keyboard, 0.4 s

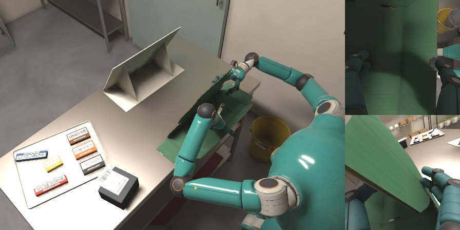R 229 1040 954, -70 18 -69, -63 29 72, 69, tips 0 -44 146, 12 43 146, -12 42 146. L 226 1127 797, 39 87 30, 74 -11 -66, 125, tips 0 72 146, 12 -71 147, -12 -70 146. Base. Camera 1158, 0 79 61, 100 0 0

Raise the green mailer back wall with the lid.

R> d8 f4 s7 i3 q1 j3 x2 middle 0 1 1 L> middle 0 -1 1
